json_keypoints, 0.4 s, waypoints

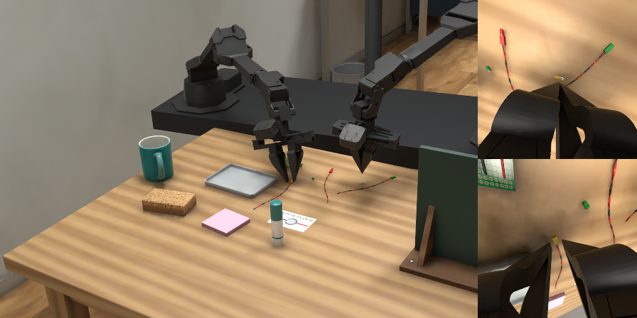R 503 30 17, 32 28 -91, -9 96 26, 15. L 454 195 45, 0 -9 -100, 4 100 -9, 0. Camera 1861 679 791, -78 -45 -43, -47 88 -7
{"right": {"points": [464.1, -3.5, 125.3, 504.3, 12.9, 12.1, 501.1, 46.6, 21.3]}, "left": {"points": [453.7, 205.4, 164.1, 454.1, 204.8, 43.7, 453.3, 184.9, 45.4]}}

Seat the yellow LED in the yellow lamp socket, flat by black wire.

{"right": {"points": [465.9, -1.8, 125.6, 505.8, 13.8, 12.2, 503.1, 47.5, 21.2]}, "left": {"points": [453.3, 204.7, 164.4, 454.5, 203.9, 43.9, 453.6, 184.0, 45.7]}}
